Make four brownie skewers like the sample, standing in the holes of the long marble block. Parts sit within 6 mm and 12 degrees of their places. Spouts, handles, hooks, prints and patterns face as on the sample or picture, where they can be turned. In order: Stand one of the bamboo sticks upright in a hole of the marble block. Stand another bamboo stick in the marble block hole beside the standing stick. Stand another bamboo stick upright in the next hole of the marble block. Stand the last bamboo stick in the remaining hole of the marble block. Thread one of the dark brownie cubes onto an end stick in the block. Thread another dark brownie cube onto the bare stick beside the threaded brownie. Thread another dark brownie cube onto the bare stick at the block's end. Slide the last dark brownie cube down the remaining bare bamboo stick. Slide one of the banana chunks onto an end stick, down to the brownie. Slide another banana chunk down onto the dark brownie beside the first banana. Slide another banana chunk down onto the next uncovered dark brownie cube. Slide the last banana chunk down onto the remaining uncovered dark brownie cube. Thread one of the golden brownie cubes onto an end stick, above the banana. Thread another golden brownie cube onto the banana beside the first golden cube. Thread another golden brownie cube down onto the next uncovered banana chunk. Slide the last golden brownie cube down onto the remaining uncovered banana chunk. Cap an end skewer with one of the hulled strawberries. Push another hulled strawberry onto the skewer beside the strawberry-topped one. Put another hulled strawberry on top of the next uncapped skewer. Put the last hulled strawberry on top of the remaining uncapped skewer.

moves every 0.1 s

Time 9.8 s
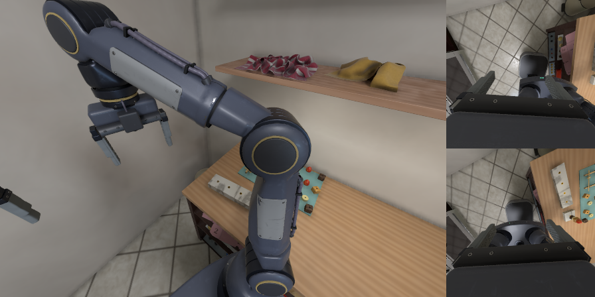C540 R454563315500600500582500557110e522537294 L395578273501600500582500557110e423539203 E465541

E375511
E403509
E438506
hold
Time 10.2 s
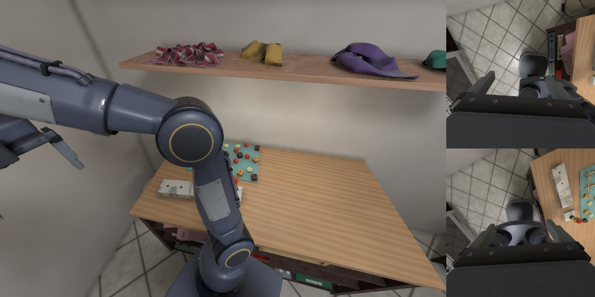C542 R418562283500600500546500589110e488536295 L386577218501600500546500589110e443538169 E437543

hold
hold
hold
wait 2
R505507511501498499460
